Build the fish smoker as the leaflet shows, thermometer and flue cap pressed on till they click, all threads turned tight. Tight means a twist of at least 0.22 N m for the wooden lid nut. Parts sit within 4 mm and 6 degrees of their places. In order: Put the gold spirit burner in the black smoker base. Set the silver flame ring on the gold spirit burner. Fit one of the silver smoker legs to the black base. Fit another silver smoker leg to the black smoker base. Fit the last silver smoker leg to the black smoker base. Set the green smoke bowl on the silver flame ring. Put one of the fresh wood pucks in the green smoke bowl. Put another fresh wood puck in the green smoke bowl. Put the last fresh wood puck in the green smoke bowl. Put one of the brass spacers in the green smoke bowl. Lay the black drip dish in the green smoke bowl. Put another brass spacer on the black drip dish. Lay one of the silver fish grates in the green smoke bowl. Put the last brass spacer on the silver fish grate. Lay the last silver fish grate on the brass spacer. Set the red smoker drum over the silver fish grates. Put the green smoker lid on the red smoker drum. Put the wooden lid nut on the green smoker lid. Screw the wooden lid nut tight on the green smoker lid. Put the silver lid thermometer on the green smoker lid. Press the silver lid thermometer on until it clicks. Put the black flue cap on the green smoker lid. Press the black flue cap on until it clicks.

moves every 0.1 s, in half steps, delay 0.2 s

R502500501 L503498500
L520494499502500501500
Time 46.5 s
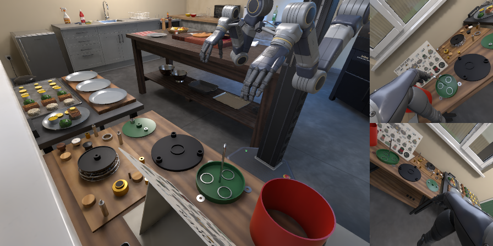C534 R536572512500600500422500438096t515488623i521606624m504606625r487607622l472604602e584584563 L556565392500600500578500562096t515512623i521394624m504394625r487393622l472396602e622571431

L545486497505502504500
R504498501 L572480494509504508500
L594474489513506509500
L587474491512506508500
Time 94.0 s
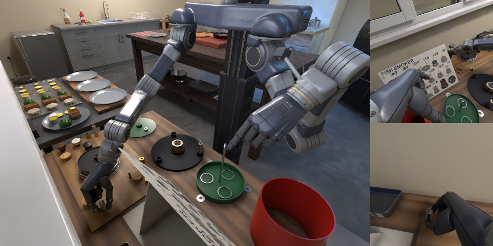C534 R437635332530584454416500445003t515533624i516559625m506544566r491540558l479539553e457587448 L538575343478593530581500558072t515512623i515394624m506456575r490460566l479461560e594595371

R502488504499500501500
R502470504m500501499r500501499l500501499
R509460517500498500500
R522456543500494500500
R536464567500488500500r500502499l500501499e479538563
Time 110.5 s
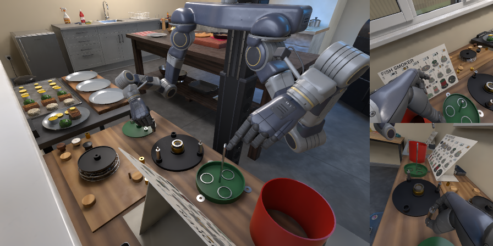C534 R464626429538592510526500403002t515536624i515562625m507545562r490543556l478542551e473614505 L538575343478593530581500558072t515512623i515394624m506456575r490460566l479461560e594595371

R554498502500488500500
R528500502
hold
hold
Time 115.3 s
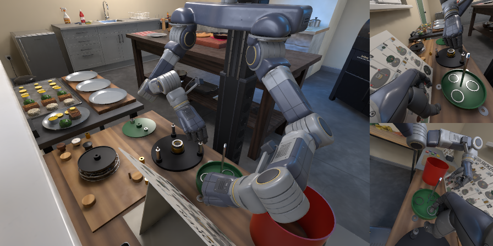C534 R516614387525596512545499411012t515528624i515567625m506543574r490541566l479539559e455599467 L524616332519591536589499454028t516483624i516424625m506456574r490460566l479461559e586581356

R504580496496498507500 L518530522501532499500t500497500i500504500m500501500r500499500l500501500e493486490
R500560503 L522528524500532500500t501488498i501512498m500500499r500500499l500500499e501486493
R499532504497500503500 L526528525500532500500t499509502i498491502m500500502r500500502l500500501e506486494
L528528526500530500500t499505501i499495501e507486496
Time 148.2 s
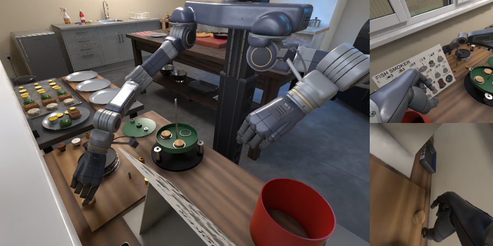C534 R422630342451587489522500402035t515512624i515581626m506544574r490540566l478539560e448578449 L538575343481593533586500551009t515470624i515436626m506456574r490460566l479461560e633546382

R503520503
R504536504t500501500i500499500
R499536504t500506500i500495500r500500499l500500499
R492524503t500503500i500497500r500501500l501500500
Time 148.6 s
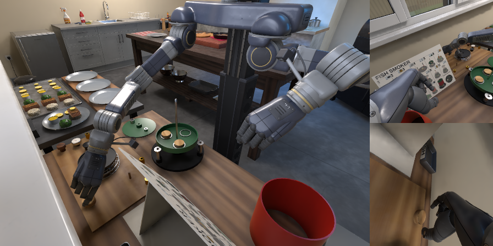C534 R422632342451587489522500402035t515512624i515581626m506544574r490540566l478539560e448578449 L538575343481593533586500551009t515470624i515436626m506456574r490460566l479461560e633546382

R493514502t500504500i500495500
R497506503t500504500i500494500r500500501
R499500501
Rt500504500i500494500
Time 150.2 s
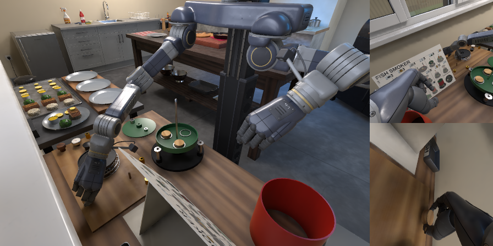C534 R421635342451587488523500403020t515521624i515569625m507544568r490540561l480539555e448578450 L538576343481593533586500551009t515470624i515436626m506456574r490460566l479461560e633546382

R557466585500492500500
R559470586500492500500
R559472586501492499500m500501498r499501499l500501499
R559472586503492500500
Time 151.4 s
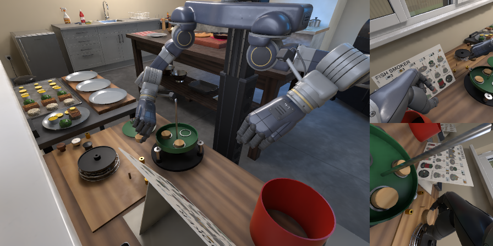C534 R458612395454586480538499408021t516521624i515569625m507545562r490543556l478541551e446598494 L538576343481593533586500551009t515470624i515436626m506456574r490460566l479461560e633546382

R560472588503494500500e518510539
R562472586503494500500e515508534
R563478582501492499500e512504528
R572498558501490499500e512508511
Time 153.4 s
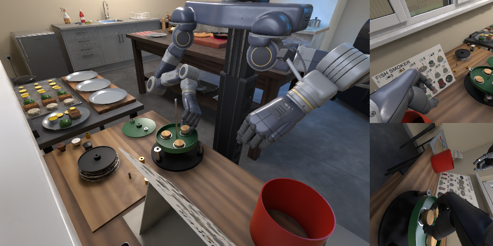C534 R499618414458587473555500416021t516521624i515569625m507545562r490543556l478541551e458607500 L538575343481593533586500551009t515470624i515436626m506456574r490460566l479461560e633546382

R501508501500500500500
R500508503
R500508503
R500508503
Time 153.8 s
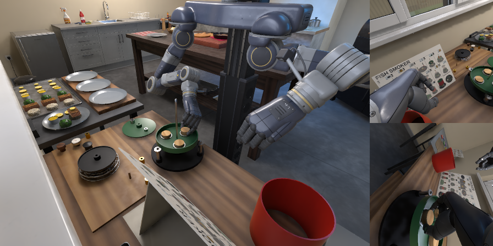C534 R500620413457586473554501416021t516521624i515569625m507545562r490543556l478541551e458607500 L538575343481593533586500551009t515470624i515436626m506456574r490460566l479461560e633546382

R500506503
hold
hold
R500500503500500500500
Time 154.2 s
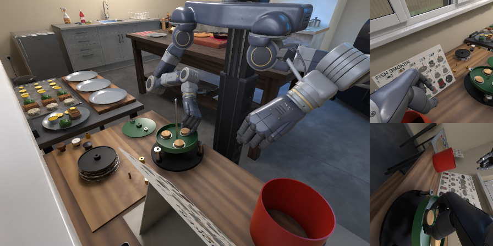C534 R500622413457586473554500416021t515521624i515569625m507545562r490543556l478541551e457607500 L538575343481593533586500551009t515470624i515436626m506456574r490460566l479461560e633546382

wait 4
R500500503
hold
hold
Rt500510498i501490498
Rt500503500i500497500
Rt500499500i500501500
Rt500498500i500502500
Rt500497500i500503500
hold
R500498503
hold
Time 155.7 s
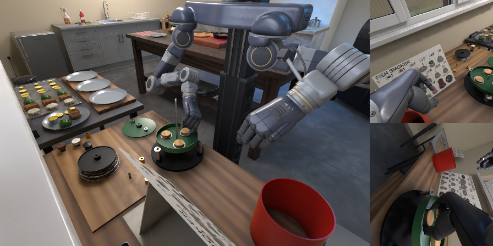C534 R500622413457586473554500416025t515518624i515572626m507545562r490543556l478541551e457607500 L538575343481593533586500551009t515470624i515436626m506456574r490460566l479461560e633546382

Rt500497500i500505500m500499502r500499501l500499501
R500500503t500498500m500499506r500499502l500499503
R499496504r500498506l501498506
R497480506t500497500i500504500m500500506r500499504
R493464510501500499500m500500506
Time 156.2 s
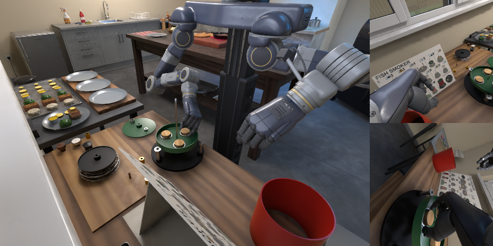C534 R500622414457586473554500416030t515516624i515577626m507544567r490542558l478540553e457607500 L538575343481593533586500551009t515470624i515436626m506456574r490460566l479461560e633546382

R477458530504504490500t500498500r500498503l500500502
R453460549508506483500t500501500i500499500r500498503
R432468554511508477500t500501500m500500501r500499503l500500502
R422476542512512473500t500502500r500501503l500500502
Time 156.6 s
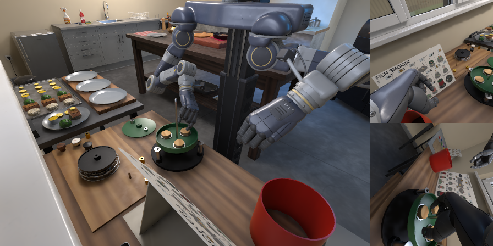C534 R496614418462589475553499415034t515513624i515581626m507544573r490540563l479539557e457606501 L538576343481593533586500551009t515470624i515436626m506456574r490460566l479461560e633546382

R418480499513512471500t501506499i501495499r500501501l500500501e472472526
R418482458513510471500t500501500i500499500r500501501e463476473
R426486430513510471500t500505500i500495500e455478440
R432488418511510471500t500499500i500499500e454472432
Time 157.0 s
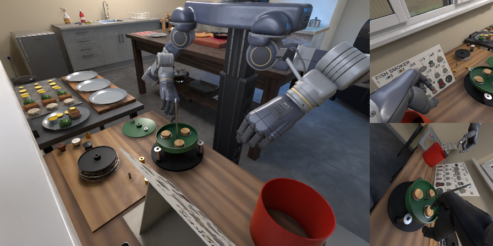C534 R479609422479597486546497411028t515517624i515577625m507544574r490540565l478539559e450599513 L538575344481593532586500551009t515470624i515436626m506456574r490460566l479461560e633546382

R433488417508510474500t500505499i500494499e459466433
R434488418509510476500t500501500i500498500e464464433
R434496418511510474500i500501500e471464431
R434508421509512473500i500501500e481470435
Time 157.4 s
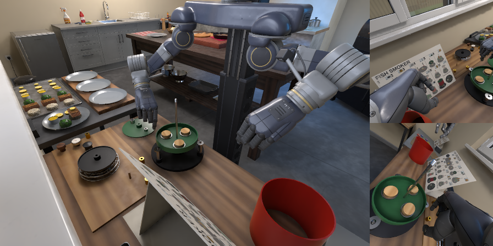C534 R464607404499600496538497408023t515520624i515573625m507544574r490540566l478539559e440593499 L538576343481593533586500551009t515470624i515436626m506456574r490460566l479461560e633546382

R443536432511512471500
R456564450512512470500
R474588475512512473500t500505500i500496500r500500499
R489598495511510477500t500502500i500498500r499500500
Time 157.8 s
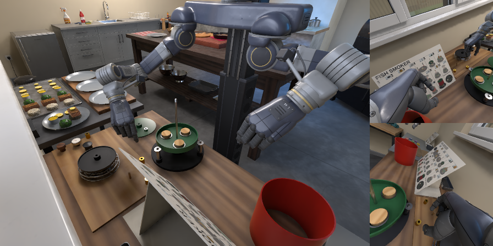C534 R452611388522598504530498405024t515519624i515574625m507544574r490540566l478539559e436586484 L538576343481593533586500551009t515470624i515436626m506456574r490460566l479461560e633546382

R496584504508508483500t500504500i500497500
R497558506504506487500t500499500i500501500r500500501
R499530504t500499500i500501500
hold
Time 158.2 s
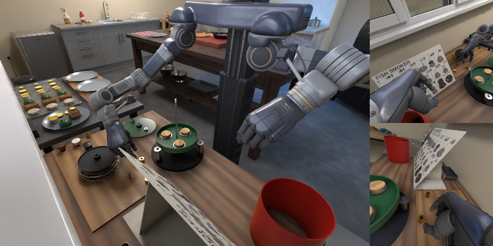C534 R450630386539592509523500403019t515523624i515571625m507544574r490540566l478539559e441591480 L538575343481593532586500551009t515470624i515436626m506456574r490460566l479461560e633546382

hold
R503500503
R514510505t500503500i500498500e500502506
R524520506t500508499i500493499m500500498r500500498l501501499
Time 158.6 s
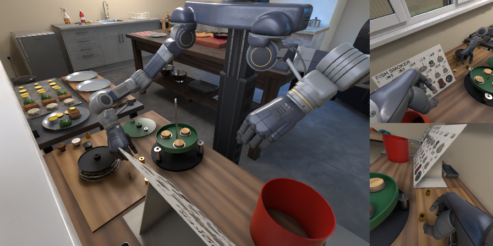C534 R450632386540591509523500403021t515522624i515572625m507544574r490540566l478539559e442592480 L538575343481593533586500551009t515470624i515436626m506456574r490460566l479461560e633546382

R521522507t500502500i500499500m499500500r500500499l501500500
R514520505t500506499i500494499m500500499r500500498l500500499
R507514504t500502501i500498501m500500502r500500501l500500501
R504508504l500500501
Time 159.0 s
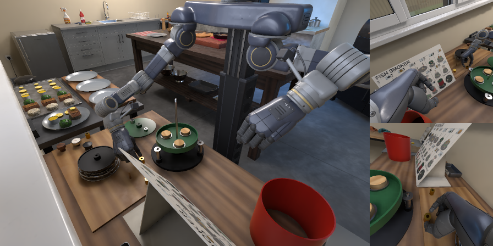C534 R454636387540591509523500403015t515526624i515569625m506544573r490540565l479539559e443594481 L538575343481593533586500551009t515470624i515436626m506456574r490460566l479461560e633546382

R503504503t500502501i500497501
Rt500505500i500495500
Rt500506500i500494500
Rt500506500i501494500
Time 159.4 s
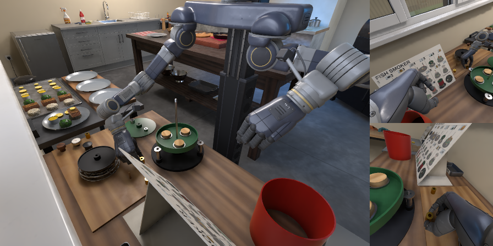C534 R455638387540591509523500403009t515530625i515565626m506544574r490540566l479539560e444595482 L538575343481593533586500551009t515470624i515436626m506456574r490460566l479461560e633546382

Rt500504499i501495499
Rt501510496i502489496m500500497r500500498l500500498
Rt501517494i502484494r500500497l501500497
Rt502518494i503483494m500500497r500500497
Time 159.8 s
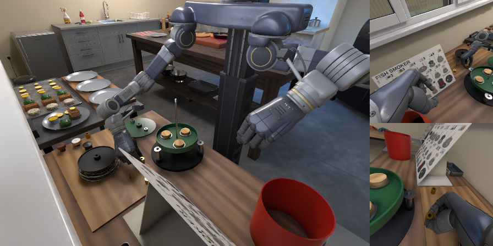C534 R455638387540591509523500403006t515532625i516562626m506544574r490540566l479539559e444595482 L538575343481593533586500551009t515470624i515436626m506456574r490460566l479461560e633546382

R500496503500502500500t502519494i503483494m500500497r500500497l501501497
R500480503m500500497r500500497
R502460504t502518494m500500497r500500497l500500498
R507436507500506500500m500500497r500500497l500500498
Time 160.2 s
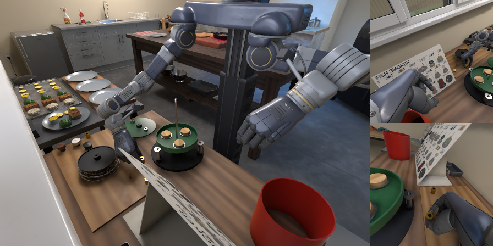C534 R455638387540591509522500402004t515533624i517561626m507544570r490540562l479540556e444595482 L538575343481593533586500551009t515470624i515436626m506456574r490460566l479461560e633546382

R513418510500510500500
R517410517500514500500m500500497r500501497l500501498e482486519
R523408519500518500500e482484519
R525406521500518500500t503518494m500500497l500501498e483484512
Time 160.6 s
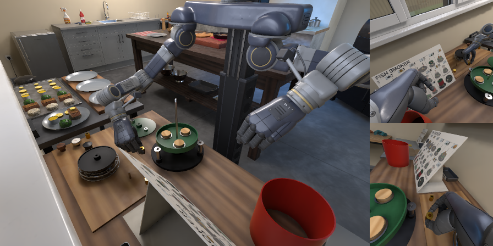C534 R457623388540591507517500401004t515533624i517561626m507544567r490540559l479540553e442594484 L538575343481593533586500551009t515470624i515436626m506456574r490460566l479461560e633546382

R524406518500518500500m500501498r499501499e483480503
R524408518501518499500e480476498
R524406518500518500500e477470492
R526406519500518500500m500500499r500502499l500501500e476466488
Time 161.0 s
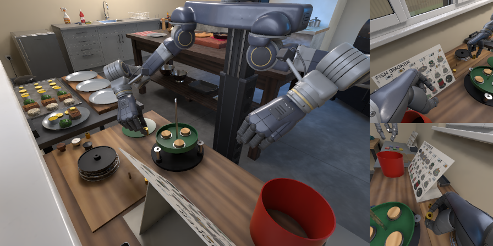C534 R462602391540592501502500400004t515533624i517561626m507545563r490542557l478541551e438590487 L538575343481593533586500551009t515470624i515436626m506456574r490460566l479461560e633546382

R529408522500518497500e476460485
R535412527500518497500
R545420531500520500500
R559444540500520500500
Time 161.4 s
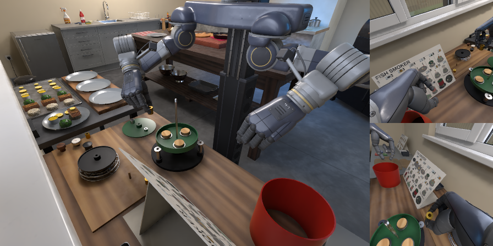C534 R468581395540591495488500401005t515533625i517561626m507545563r490543556l478542551e433583485 L538575343481593533586500551009t515470624i515436626m506456574r490460566l479461560e633546382

R570470548501518499500
R560488544501516499500
R545496531500510500500
R524500518500504500500e497492494
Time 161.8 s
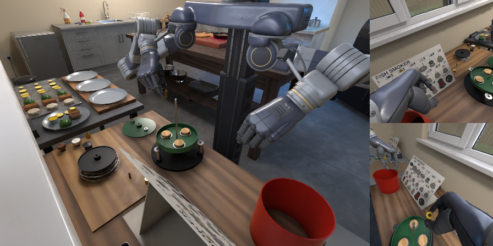C534 R482571404539592489473500404005t515533625i517561626m507545562r490543556l478542551e430576481 L538575343481593533586500551009t515470624i515436626m506456574r490460566l479461560e633546382

hold
hold
hold
hold
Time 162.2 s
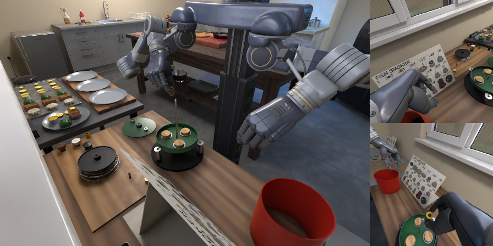C534 R486571406538592488470500405005t515533625i517561626m507545562r490543556l478542551e430575479 L538576343481593533586500551009t515470624i515436626m506456574r490460566l479461560e633546382

R503502503t504518494
R507504501
R510506501
R510506501499500499500
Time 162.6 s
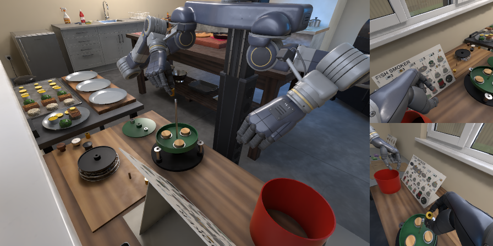C534 R486572406538592488470500405005t516533625i517561626m507545562r490543556l478542551e430575479 L538575343481593533586500551009t515470624i515436626m506456574r490460566l479461560e633546382

R510506501
R509506503
R506508503
R506508503
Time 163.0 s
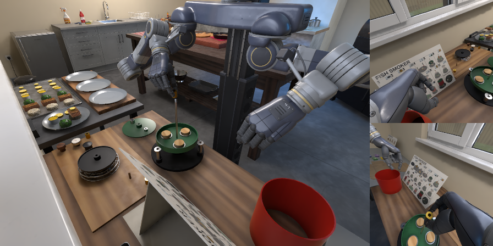C534 R489573406539591488470500405005t517533625i517561626m507545562r490543556l478542551e431576479 L538575343481593533586500551009t515470624i515436626m506456574r490460566l479461560e633546382

R503508503
R500510503
R500510503
R500510503
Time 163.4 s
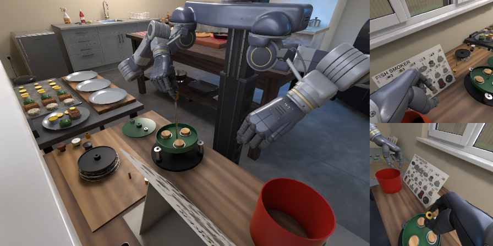C534 R489575406539591488470500405005t517533625i517561626m507545562r490543556l478542551e431578479 L538575343481593533586500551009t515470624i515436626m506456574r490460566l479461560e633546382

R500510503
R500508503
R500508503
R500510503
